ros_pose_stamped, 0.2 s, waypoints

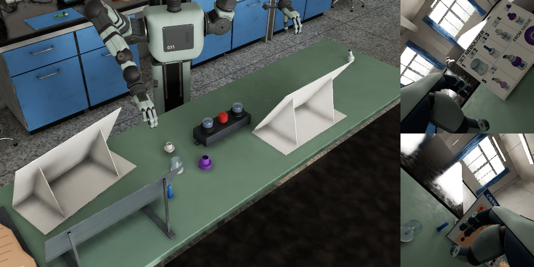R 634 -216 187, 35 6 -94, 92 16 35, 27, tips 12 20 104, 20 59 106, 5 59 105, -8 34 55. L 208 531 274, 26 8 -96, -92 -30 -27, 51, tips 13 -8 104, 20 -71 105, 5 -71 105, -8 -34 55. Base. Camera 1836 -351 1097, -75 20 -62, 26 97 0
right_pose: {position: {x: 0.6345, y: -0.2165, z: 0.1872}, orientation: {x: 0.633, y: 0.753, z: 0.136, w: 0.118}}
right_gripper: {position: 0.0267}
right_thumb: {thumb_x: 0.0124, thumb_y: 0.0196, thumb_z: 0.1045}
right_index: {index_x: 0.0200, index_y: 0.0589, index_z: 0.1057}
right_middle: {middle_x: 0.0054, middle_y: 0.0589, middle_z: 0.1054}
right_ring: {ring_x: -0.0083, ring_y: 0.0340, ring_z: 0.0551}
left_pose: {position: {x: 0.2075, y: 0.5307, z: 0.2739}, orientation: {x: -0.802, y: 0.582, z: -0.083, w: 0.108}}
left_gripper: {position: 0.0512}
left_thumb: {thumb_x: 0.0130, thumb_y: -0.0075, thumb_z: 0.1043}
left_index: {index_x: 0.0202, index_y: -0.0713, index_z: 0.1052}
left_middle: {middle_x: 0.0047, middle_y: -0.0713, middle_z: 0.1052}
left_ring: {ring_x: -0.0083, ring_y: -0.0338, ring_z: 0.0551}
base: {forward: 0.0000, left: 0.0000, turn_left: 0.000}

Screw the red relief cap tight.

right_pose: {position: {x: 0.6347, y: -0.2165, z: 0.1872}, orientation: {x: 0.633, y: 0.753, z: 0.136, w: 0.117}}
right_gripper: {position: 0.0273}
right_thumb: {thumb_x: 0.0120, thumb_y: 0.0190, thumb_z: 0.1045}
right_index: {index_x: 0.0201, index_y: 0.0590, index_z: 0.1057}
right_middle: {middle_x: 0.0054, middle_y: 0.0587, middle_z: 0.1054}
right_ring: {ring_x: -0.0084, ring_y: 0.0342, ring_z: 0.0545}
left_pose: {position: {x: 0.1915, y: 0.5533, z: 0.2790}, orientation: {x: -0.846, y: 0.515, z: -0.075, w: 0.116}}
left_gripper: {position: 0.0518}
left_thumb: {thumb_x: 0.0135, thumb_y: -0.0072, thumb_z: 0.1043}
left_index: {index_x: 0.0202, index_y: -0.0715, index_z: 0.1053}
left_middle: {middle_x: 0.0047, middle_y: -0.0716, middle_z: 0.1048}
left_ring: {ring_x: -0.0083, ring_y: -0.0337, ring_z: 0.0548}
